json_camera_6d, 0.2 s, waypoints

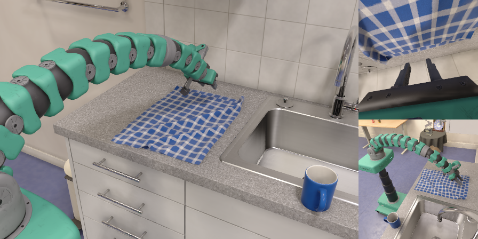R 114 -134 1464, 37 27 89, -86 -26 44, 41. Camera 713, -1 -86 -51
{"arm": {"position": [0.114, -0.134, 1.464], "rotation": [-0.350, 0.927, -0.138, -0.861, -0.260, 0.437], "gripper": 0.041}}

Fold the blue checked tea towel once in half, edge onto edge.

{"arm": {"position": [0.070, -0.146, 1.489], "rotation": [-0.355, 0.923, -0.151, -0.866, -0.264, 0.425], "gripper": 0.041}}
